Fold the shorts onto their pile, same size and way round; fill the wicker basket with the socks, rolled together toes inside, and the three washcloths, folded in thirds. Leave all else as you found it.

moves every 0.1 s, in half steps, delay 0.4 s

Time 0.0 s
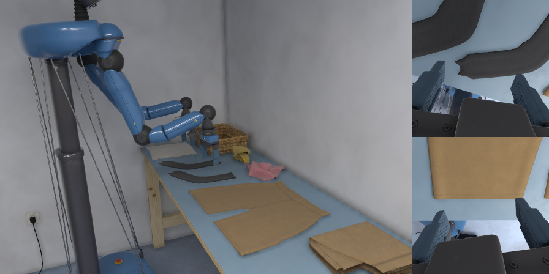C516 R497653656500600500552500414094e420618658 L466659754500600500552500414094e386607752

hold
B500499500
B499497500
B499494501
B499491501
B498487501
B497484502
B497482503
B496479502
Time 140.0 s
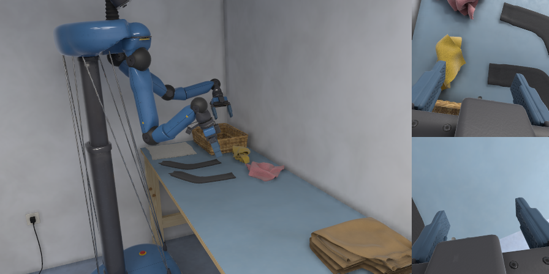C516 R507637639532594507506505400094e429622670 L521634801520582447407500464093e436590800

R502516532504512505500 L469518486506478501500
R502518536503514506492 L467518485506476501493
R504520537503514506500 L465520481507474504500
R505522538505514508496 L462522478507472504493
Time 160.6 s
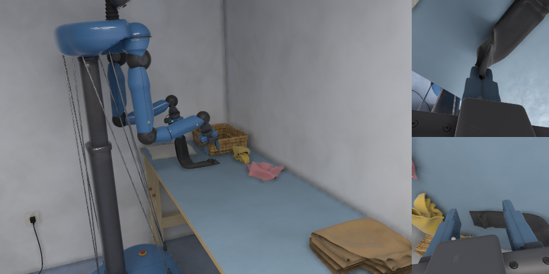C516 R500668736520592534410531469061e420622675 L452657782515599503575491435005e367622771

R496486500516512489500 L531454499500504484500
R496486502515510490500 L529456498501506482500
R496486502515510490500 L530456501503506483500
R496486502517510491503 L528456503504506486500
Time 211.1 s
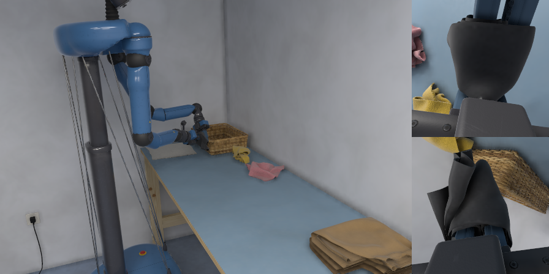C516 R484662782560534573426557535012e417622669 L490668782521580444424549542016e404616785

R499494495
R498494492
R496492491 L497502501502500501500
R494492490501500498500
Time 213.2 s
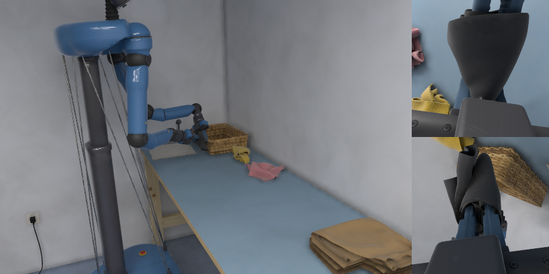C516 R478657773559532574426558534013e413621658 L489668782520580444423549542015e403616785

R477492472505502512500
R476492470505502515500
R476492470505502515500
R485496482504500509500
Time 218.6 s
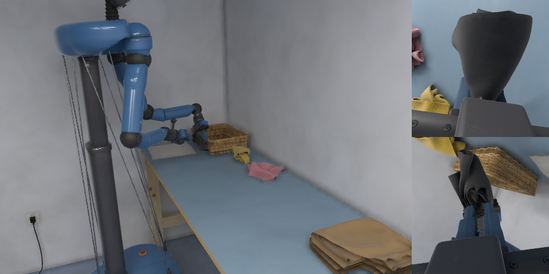C516 R468654762554536576419545537013e408616645 L489668782520580444423549542015e403616785

R490492473506514525500 L502486513510478506500
R491492476506516525507 L504486514510478506500
R493492477506516525500 L505486512509476505500
R493494477506514525500 L505486512507474504500
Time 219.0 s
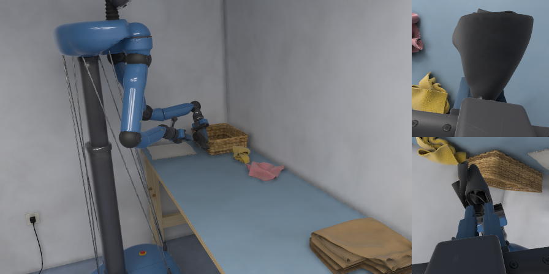C516 R467653758555541573417530546013e408615641 L490666784524584452418544536015e401617783

R493494477505516524500 L505486512507476504500
R492494479505516524504 L505484512507476504500
R491492481505516524500 L505484512505474503500
R493492480505516524500 L506486510503474502500
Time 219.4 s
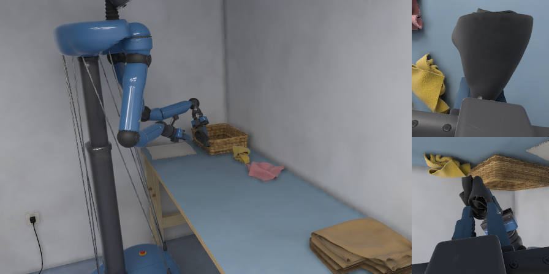C516 R465651752555548569418512557020e407613637 L491663787529588463411539523015e399618782

R492494482506516522500 L506488510502474501500
R492496482506516522504 L506488510502472501500
R493496484506514522500 L507488509502472501500
R495496485504516521500 L508486507500472500500
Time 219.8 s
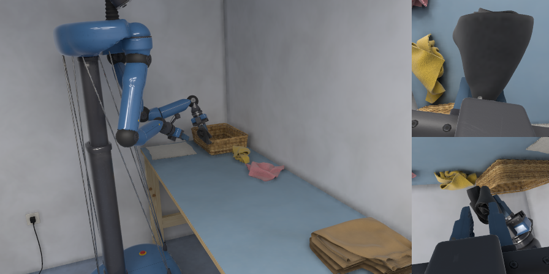C516 R463650747553556564425495566024e407612635 L492660790533590473407536508015e398618780

R494494487505516519500 L508486507499472502500
R493496489505516519504 L508486507497472501500
R493496491505516519500 L510488506496472500500
R495496492505514519500 L509490505497472498500
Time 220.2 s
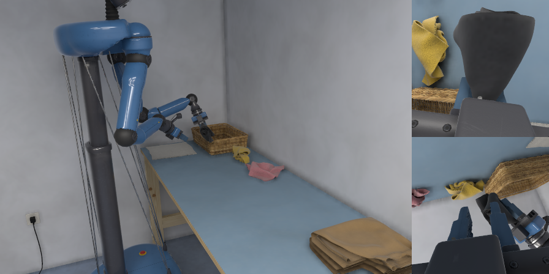C516 R461649744551562560436480574028e406611633 L493657792537591481407536489015e397619779

R495498492503516518500 L509488505497472498500
R495498492504516516505 L509488505495472497500
R495496492506516517500 L511488504493470496500
R495498492505518519500 L510488506493470496500
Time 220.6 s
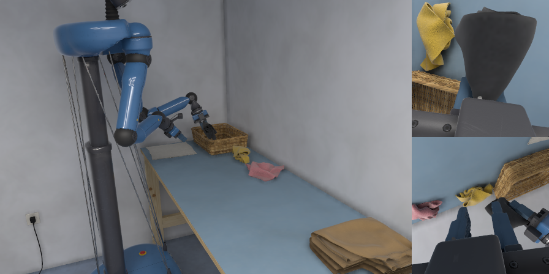C516 R460648741548567557449469580032e406610632 L495654793540591487411535469015e397619779

R495498492503518518500 L510488506493470496500
R495498492504518516505 L512488507491470495500
R495498492504518516500 L513490505491468495500
R495496492503518518503 L511488504492468493500
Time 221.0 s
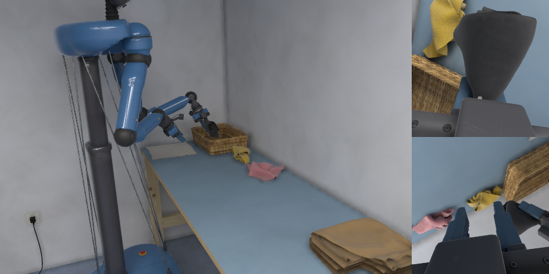C516 R459647740546571553464460584037e405611633 L497652794544589493421535450015e396619778

R497496494504518516500 L511488504491470492500
R495498492504518516500 L512490507489470491500
R495498492504518516500 L512490507488470493500
R496498495502518515505 L512490507488470493500
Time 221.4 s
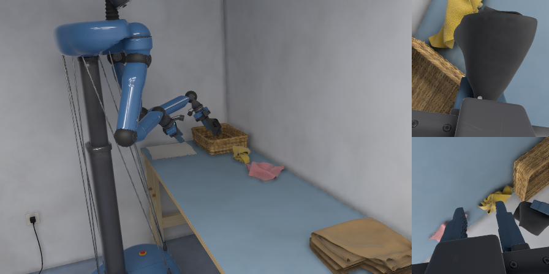C516 R458647738543575550482453587045e405611634 L500650796549587499436534431015e396619778

R496498495502518515500 L513488505489470491500
R496498495502518515500 L513490505487470490500
R497498494504518514500 L513490505486470492500
R497498494504518514500 L510490506486472492500
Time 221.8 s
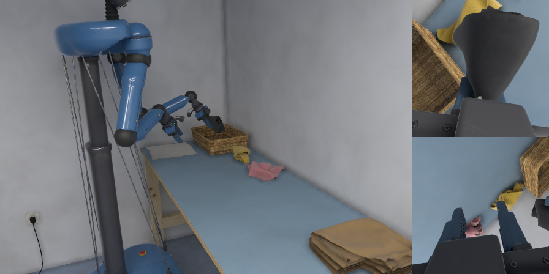C516 R457646736540579546500449586050e405612635 L502647797553585503455531416015e396619777

L507494504491482495500
R498500499501502503503
R499500502500500500500
hold
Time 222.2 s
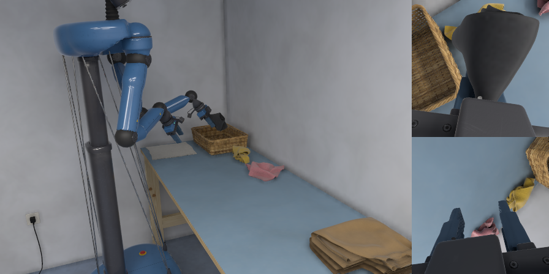C516 R456646735537582543518448584050e405613637 L505645798557582507477525406015e397619777

hold
hold
R499498497501508505500 L506494501493488496500
R498498496503516511503 L511490504488476493500
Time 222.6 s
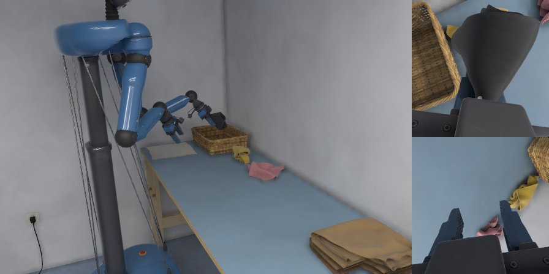C516 R456646735537583542521448583053e405613638 L506645798558581508482523404015e397619777

R496498495502516513500 L513490505485472491500
R496498495502516513500 L515490506485470491500
R496498495504516514500 L514490508485472491500
R497498498505516512503 L512490507485472491500
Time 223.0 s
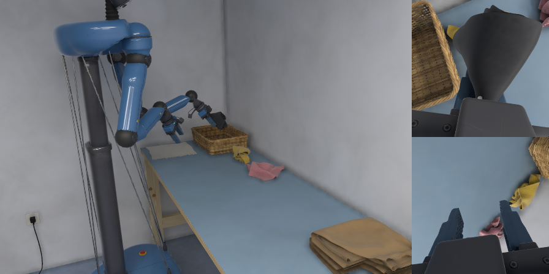C516 R456646735536584541526448582056e405613638 L507644799559580509488520403015e397619777

R497498498503516511500 L512490507483472493500
R495498497501514510500 L513490505483474493500
R496498495501514510500 L513490505482474492500
R497498498501514510500 L513492505482474492500
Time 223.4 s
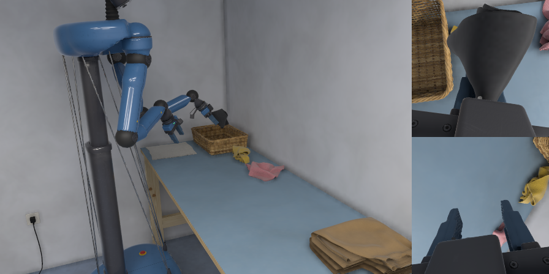C516 R455646734532586539541450576059e405614640 L510642800562578513510508401015e398618777

R497496498502512508500 L513492505483474493500
R497496498504510509500 L513492505482474494500
R497498498504510509500 L512490507482474494500
R496498500502512508500 L512490507483476493500
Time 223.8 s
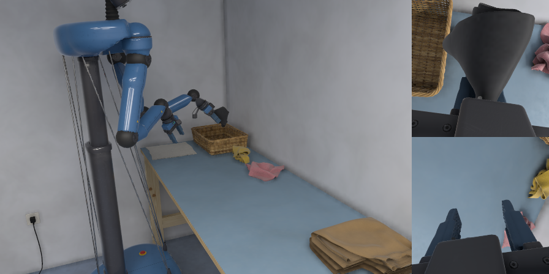C516 R454645733530588537553452570059e405614641 L513640801563576515530494405015e400618777

R496498500502512508500 L511492504483476493500
R496496500502510508500 L512492503482476494500
R497496498502510508500 L514492504482476494500
R497498498500510507500 L515490506482476494500
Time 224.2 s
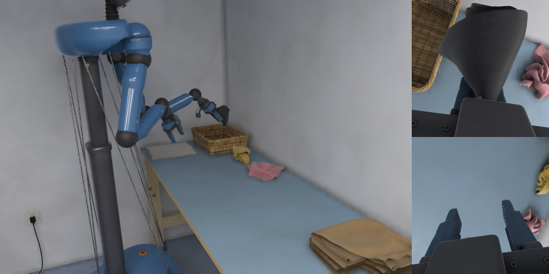C516 R453645733527589536562455564059e404615642 L516638803564575518547481414015e403617778

R496498500500510507500 L513490505482476494500
R496498500502508508500 L514492504482476494500
R496498500503508506500 L514492504482476494500
R496498500501508505500 L514492504483476493500
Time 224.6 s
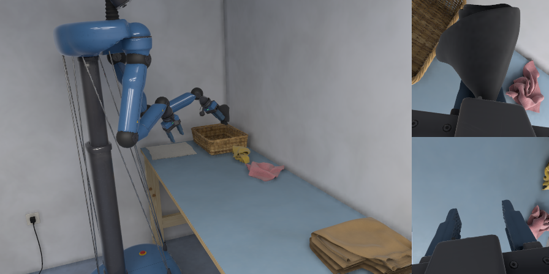C516 R453644733525590536570458558059e404615643 L519637804564574520560468427015e405616778

R496498500500508507500 L514492504483476493500
R496498500502510508500 L514492504482478494500
R496498500503508506500 L514492504482478494500
R496498500501508505500 L516494505482476494500
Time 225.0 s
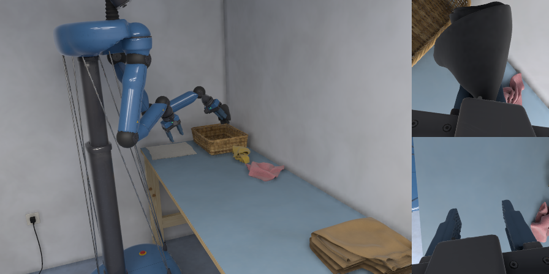C516 R452644733522591535576461552059e404615644 L522635805563574521570456444015e409614779

R497496501501508505500 L517492503482476494500
R497496501501506505500 L515490502482478494500
R496498500501506505500 L514492504483478493500
R495498501501506505500 L516492505483476493500
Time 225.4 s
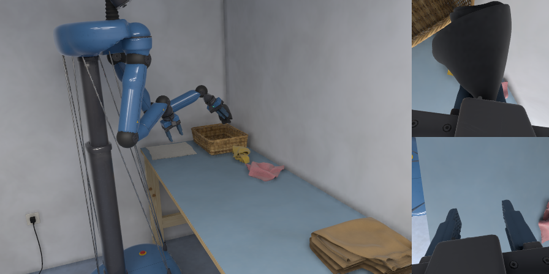C516 R451644732520591535581464547059e404616645 L525634806563574523576447463015e412613779

R495498501501506505500 L516494505484476495500
R497498501501506505500 L515492502484478495500
R497498501501506505500 L515492502482478494500
R496498502501506505500 L517494503482478494500
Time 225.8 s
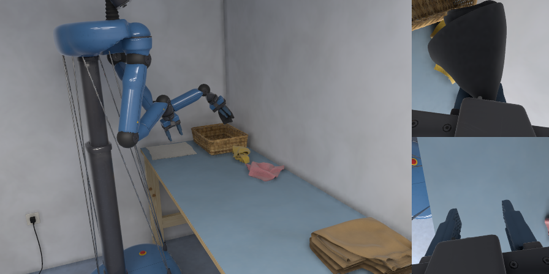C516 R450643733518592535585467542059e405616645 L529632806562574524578440484014e416611779

R496496502502504504500 L517492503482476494500
R496498502502504504500 L517492503482476494500
R496498502 L517494503482478494500
R496498502501502503500 L514494504484480495500
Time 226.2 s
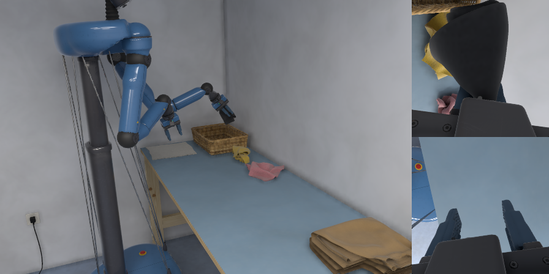C516 R449643733516592535588471538059e405616646 L532631807561575525577436505014e420608780

R497498501501502503500 L508496502490486497500
hold
L498500499500500500500
hold
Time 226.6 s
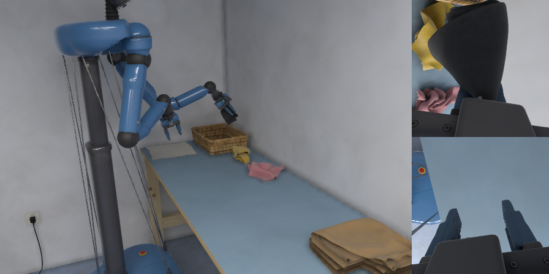C516 R449642734514592536589472535059e405616646 L536629808560576525572435526014e424605780

hold
hold
hold
hold
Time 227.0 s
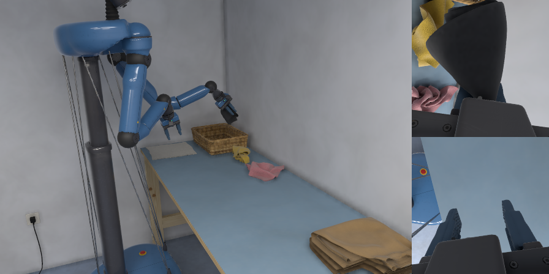C516 R448642734514592536590473534059e405616647 L537629808559576526570435530014e426605780

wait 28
B500502500
B500503500
B501504500
B501505499
B501506499
B501507499
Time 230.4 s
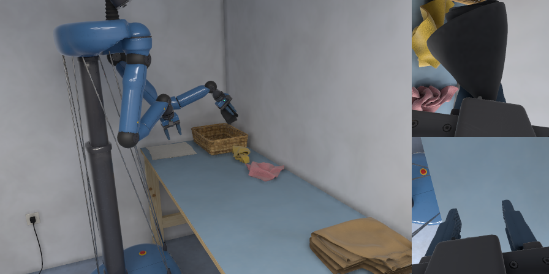C516 R448642734514592536590473534059e405616647 L537629808559576526570435530014e426605781

B501508500
B501508500
B501509499
B501510499
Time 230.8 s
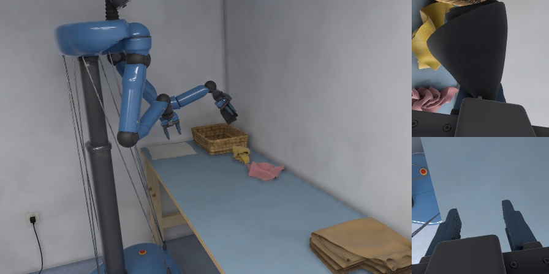C516 R448642736514592536590473534059e404616649 L536629810559576525570435530014e425605783

B501510499
B501510500
B501510499
B501510499
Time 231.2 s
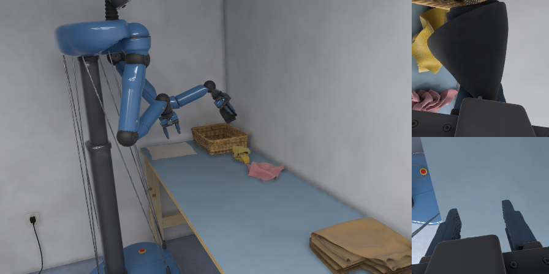C516 R446642740514592536590473534059e403616652 L535629813559576525570435530014e424605786

B501510499
B501510500
B501509500
B501508499
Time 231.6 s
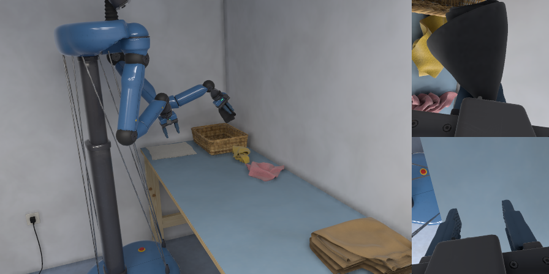C516 R445642744514592536590473534059e401616657 L534629817560576525570435530014e422605790

B501507499
B501506499
B500505500
B500504500
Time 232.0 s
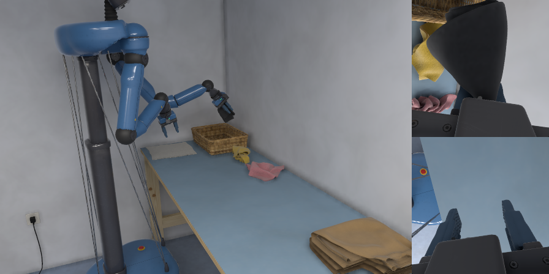C516 R443642748514592536590473534059e399616661 L532629821560576525570435530014e421605794

hold
B500501500
hold
B500502500
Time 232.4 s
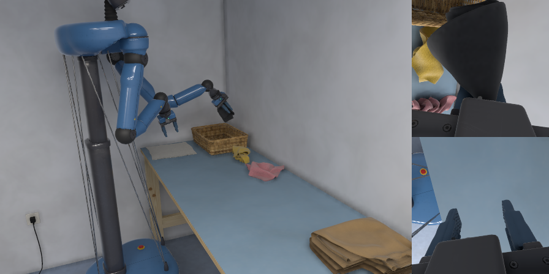C516 R443642750514592536590473534059e398616663 L532629823560576525570435530014e420605797

B501503500
B501504499
B501505499
B500506500
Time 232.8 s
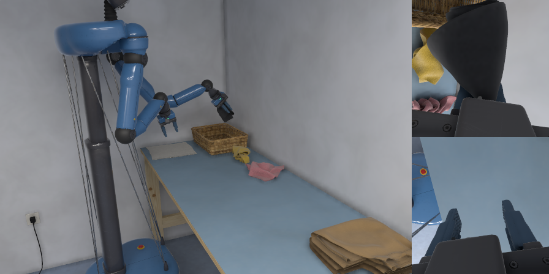C516 R442642750514592536590473534059e398616664 L531629824560576525570435530014e420605797

B501507500
B501508499
B501509499
B501509499
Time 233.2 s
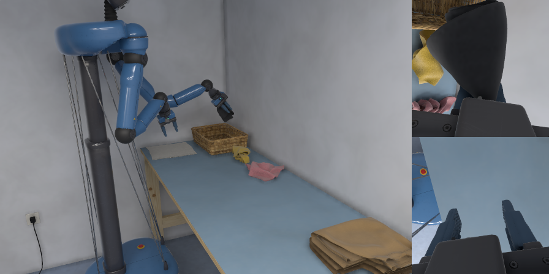C516 R442642752514592536590473533059e397616665 L531629825560576525570435530014e420605799

B501510500
B501510500
B501510499
B501510499
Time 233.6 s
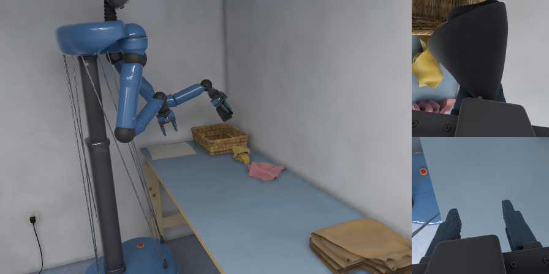C516 R441642755514592536590473533059e396616668 L530629828560576525570435529014e419605802

B501510499
B501510499
B501510499
B501509500
